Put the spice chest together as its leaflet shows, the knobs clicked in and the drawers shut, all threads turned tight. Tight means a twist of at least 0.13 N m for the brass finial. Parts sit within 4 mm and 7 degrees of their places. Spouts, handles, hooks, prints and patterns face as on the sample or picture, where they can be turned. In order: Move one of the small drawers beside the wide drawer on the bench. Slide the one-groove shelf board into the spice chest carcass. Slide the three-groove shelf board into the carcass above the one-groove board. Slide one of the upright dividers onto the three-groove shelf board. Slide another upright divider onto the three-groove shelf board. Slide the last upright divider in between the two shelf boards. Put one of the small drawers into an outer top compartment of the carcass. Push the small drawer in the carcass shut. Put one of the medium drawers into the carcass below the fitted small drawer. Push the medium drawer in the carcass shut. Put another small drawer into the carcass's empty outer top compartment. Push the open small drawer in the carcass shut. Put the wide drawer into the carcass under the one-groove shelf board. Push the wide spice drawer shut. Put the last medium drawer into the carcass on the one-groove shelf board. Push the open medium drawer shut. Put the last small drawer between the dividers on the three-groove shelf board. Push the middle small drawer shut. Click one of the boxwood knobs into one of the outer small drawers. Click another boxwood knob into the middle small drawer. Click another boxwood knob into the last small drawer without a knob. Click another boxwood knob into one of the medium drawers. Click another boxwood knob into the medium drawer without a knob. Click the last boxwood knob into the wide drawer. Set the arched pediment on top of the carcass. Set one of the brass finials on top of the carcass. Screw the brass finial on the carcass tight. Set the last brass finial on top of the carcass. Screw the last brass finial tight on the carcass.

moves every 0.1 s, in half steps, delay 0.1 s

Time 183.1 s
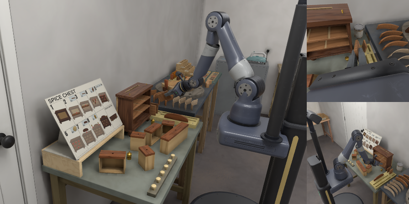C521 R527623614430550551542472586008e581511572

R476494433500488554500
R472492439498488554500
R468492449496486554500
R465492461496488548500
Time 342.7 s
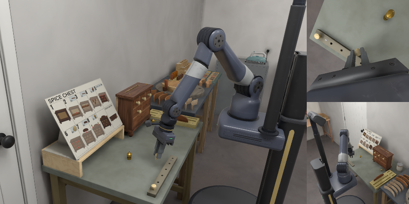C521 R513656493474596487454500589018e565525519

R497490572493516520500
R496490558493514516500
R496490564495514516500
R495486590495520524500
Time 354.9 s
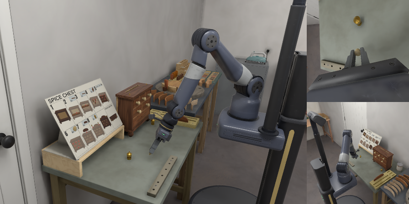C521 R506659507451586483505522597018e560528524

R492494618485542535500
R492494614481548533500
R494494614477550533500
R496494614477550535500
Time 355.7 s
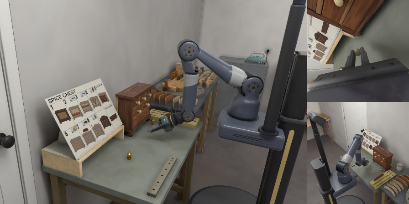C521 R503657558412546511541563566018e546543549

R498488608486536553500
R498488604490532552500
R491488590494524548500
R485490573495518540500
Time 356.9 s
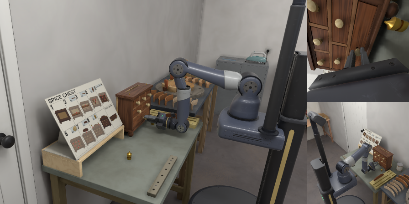C521 R497653590407500537518587546018e540570571

hold
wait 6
R500498502
R496496504
R492496504
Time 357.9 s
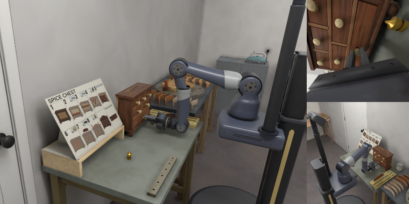C521 R497653590407500537518587546018e540570571

R490498504
R492498504
R492498504
hold
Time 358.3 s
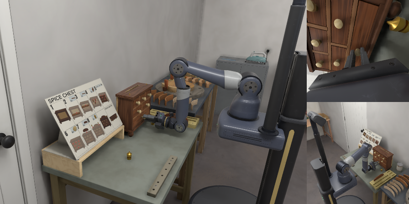C521 R495653591407500538518587546018e540569571

R498500500
hold
hold
R492498504
R484498507
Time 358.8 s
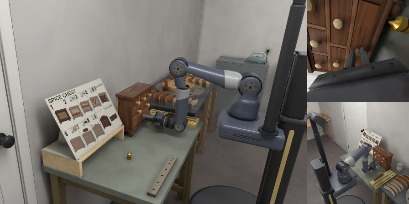C521 R494653591407499538518587546018e540569571

R478498509
R474500511
R472500511
hold
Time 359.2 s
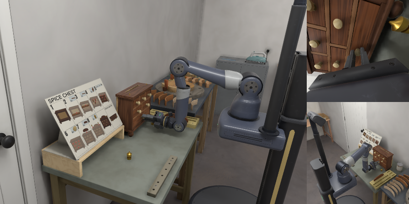C521 R494653592407500538519587546018e540569571

hold
R484500507
R492500502500498502513
R494500502
hold
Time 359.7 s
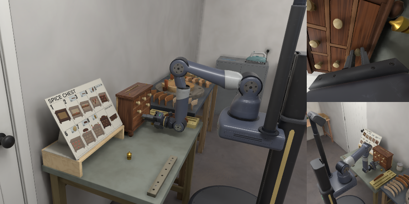C521 R493653592407499537518587546023e540569571

R504498500500500500500
hold
hold
R506498498
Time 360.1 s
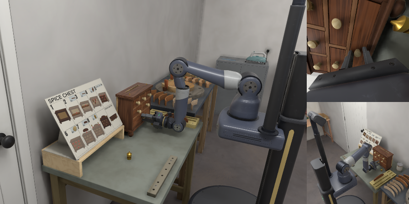C521 R492653592407499537518587546031e540569572

R524498491
R542498487498502498500
R548498494480504493500
R546496506461508485500
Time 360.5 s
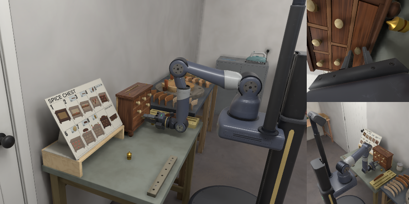C521 R497653590407500538519587546031e540569571

R543496516449512482500
R539496521441518484500
R539494523439522486500
R539494525441526486500
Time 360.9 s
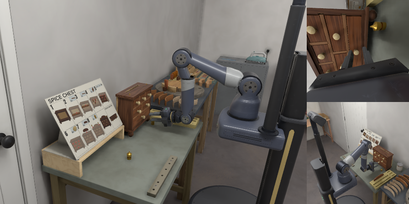C521 R506653593412525541532594511031e544554572

R537492525444530490500
R537492523446532492500
R537492523448534494500
R539490523450536494497
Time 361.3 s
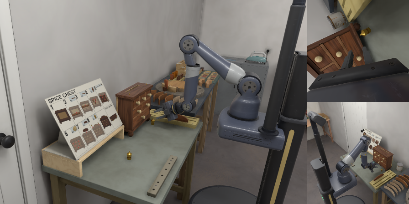C521 R514651598425551542536585463031e553537575

R539490521450540496500
R539490521450542496500
R537490521452544496500
R539488521454544496500
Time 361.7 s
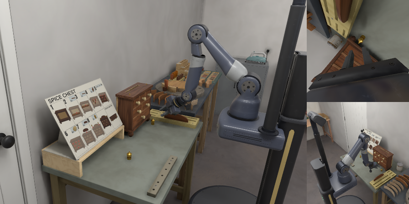C521 R521650602437567540525566429028e563525578

R545488524458542490500
R553486528457538480500
R559484530459528473500
R563480532459522469500
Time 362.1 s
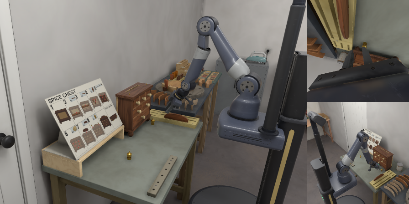C521 R531647609457585530499532405028e575515581

R553484522459518481500
R539488515460516497500
R518490505468514511500
R506492502475512521500
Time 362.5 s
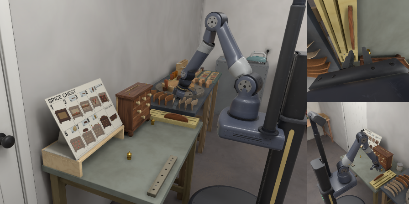C521 R542643614472596507487503401028e586510587

R502494500483514527500
R500496502489514526500
R500496504495514526500
R498496506499516526500
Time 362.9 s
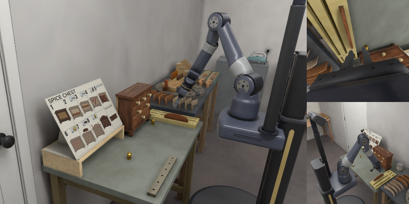C521 R543642615456590497478486404028e590511593

R498496506507516524500
R500498508513514520500
R502500508516512513500
R502502508520510507500
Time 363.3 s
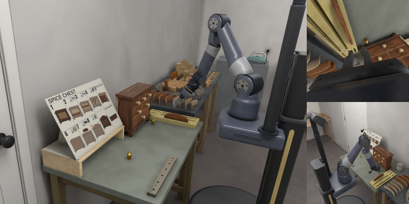C521 R543642615442582504471484406028e591513596

R502502508524510503500
R504504508522508499500
R504514506514506500500
R504522504506504502500
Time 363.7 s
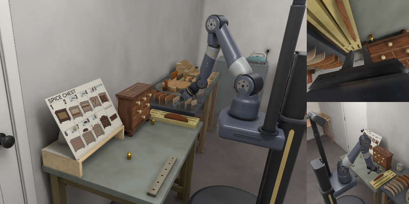C521 R544643617440577522464498407028e587514595

R502518504
R502510502
R500504500
hold
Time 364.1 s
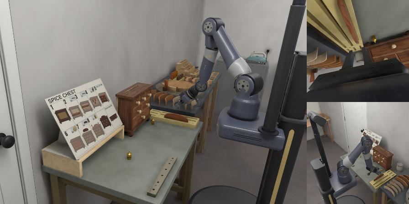C521 R544647618440576525462500407028e584518598

hold
R502500498
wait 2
R502524500
R502548500500500500496
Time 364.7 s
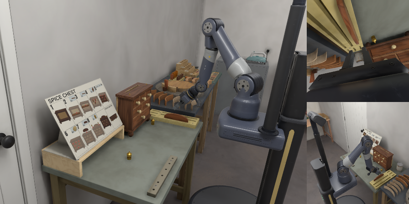C521 R544647618440576525462500407028e584518598

R500556500
R500552500500502500496
R502542500
R502532500
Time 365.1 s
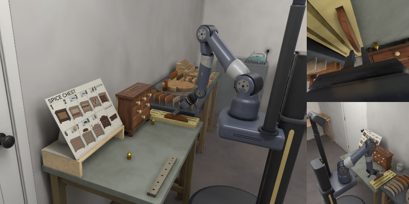C521 R544658618440576525462500407022e578529605

R502516500
hold
hold
R500498500500500500478
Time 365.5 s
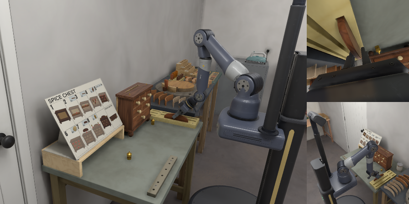C521 R544662618440576525462500408022e575534607

hold
hold
R502500498
hold
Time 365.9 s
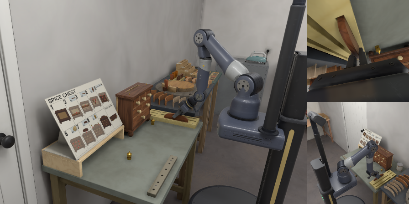C521 R544662618440576525462500408010e575533607

hold
hold
R502476500
R500452498500498502500
R494434492498496508500
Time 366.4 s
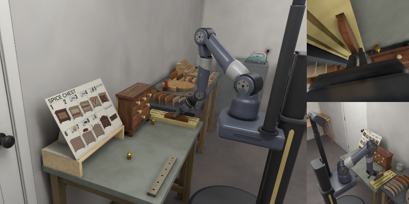C521 R544659618440576525462500408010e576532606

R483422485497490514500
R465408469491478528500
R446398456485468541500
R438394452482458543500
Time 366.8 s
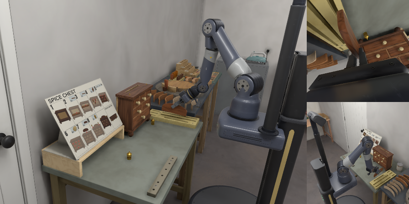C521 R538641613426566514474490404010e585519600

R436390454481452539500
R436392458485446531500
R435394462491440522500
R431400468500436510500
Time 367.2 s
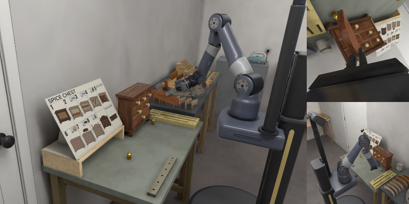C521 R524618603414545476514477404010e592512596

R429408475510436502500
R425422479516438495500
R419438483522438493500
R413454487526442493500
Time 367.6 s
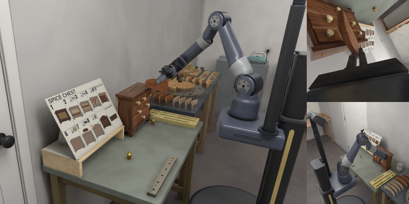C521 R508599598434549443557484419010e590510590

R406464489530444493500
R402476492532448493500
R406488495532454495500
R416500499528464499500
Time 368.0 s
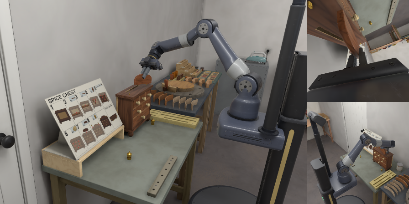C521 R487593596465567435585494448010e575519589

R436512500522476501500
R462520501514486503500
R486524500
R500516500
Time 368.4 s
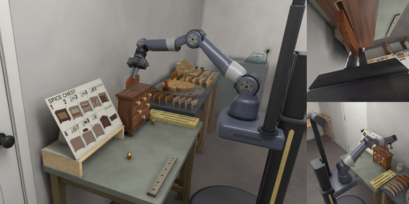C521 R475596595475576440592500462010e561533589

R502506500
R502502500
hold
R502500500
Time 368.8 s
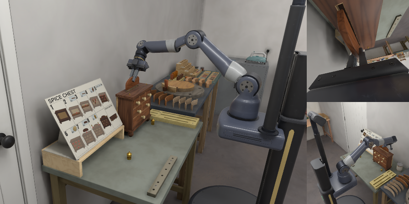C521 R475599595474576440592501462010e561534589

hold
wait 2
R502504502
R502510502
R502512502
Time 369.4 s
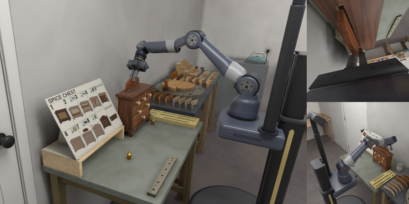C521 R475600596474576440592501462010e561534589

R502510500
R504510500
R504510500
hold
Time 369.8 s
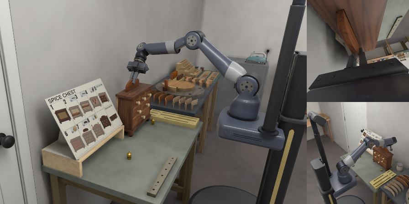C521 R475603596474576440592501462010e560535590

R502506502
hold
R502504502498500500500
hold
hold
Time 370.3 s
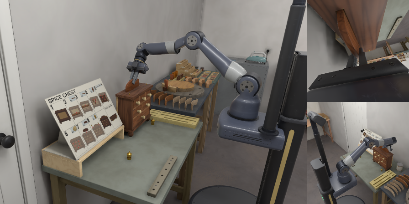C521 R475603595475576440592501462010e560535590

R502504500
R502502500
hold
R502504500
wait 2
R502496500
R502488500
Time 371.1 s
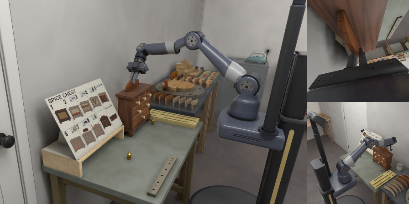C521 R475603595475576440592500462010e560536590

R502480500
R502476500
R502484500
R502490500
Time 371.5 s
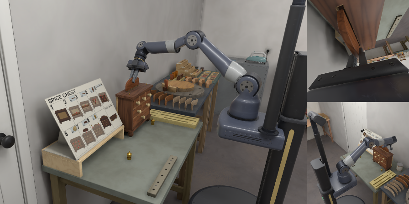C521 R475600595474576440592501462010e561535589

hold
R502494500
hold
hold
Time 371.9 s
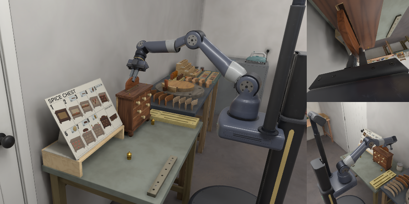C521 R474599595475576440592500462010e561534589

hold
R502506498
R502512498
R502514498
R504512498
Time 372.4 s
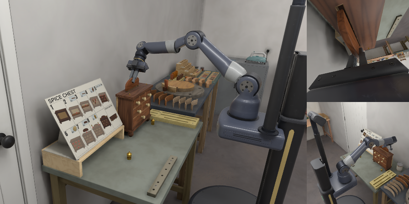C521 R474601595475576440592500462010e560535589

R504510498
R502508500
hold
hold
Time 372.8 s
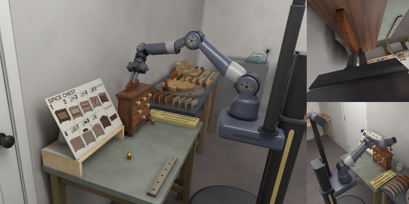C521 R475603595474575439592501462010e560535590

R502504498
hold
hold
R502504500
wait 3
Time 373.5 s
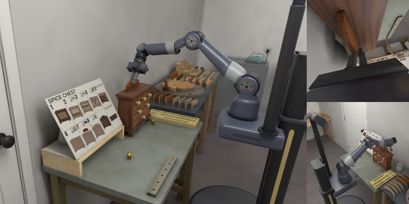C521 R475603595474575439592500462010e560536590

R502500500
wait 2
R502504500
R502508500
hold
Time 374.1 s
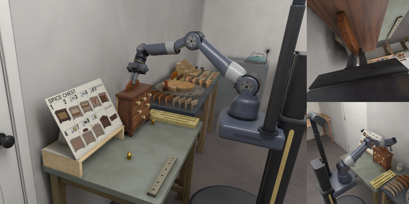C521 R475604595475576440592500462010e560536590

hold
hold
R502504500
R502506500
R502508500
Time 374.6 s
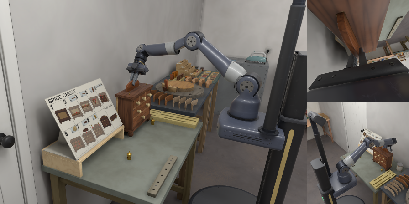C521 R475605595475576440592500462010e560536590

R502510500
hold
hold
R502504500500500500513
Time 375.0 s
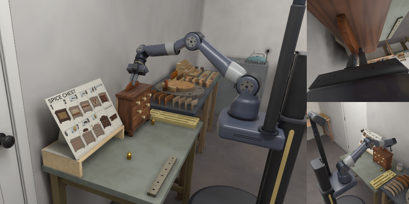C521 R475605595475576440592501462010e560537590

R502500500
hold
R504492500
R508478514
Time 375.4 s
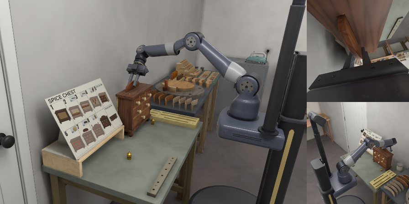C521 R475606595475576440592500462023e560537590

R513460522502498502500
R514446501510482510500
R511440468519464517504
R504446440525454523500
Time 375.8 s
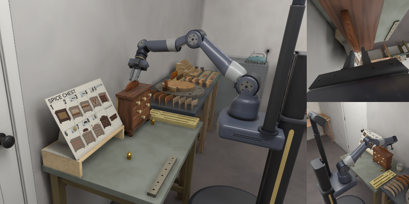C521 R477597596476578441595507471023e562533590

R503456428527448525500
R503468424527444527500
R501478424525442527504
R501492424525442523500
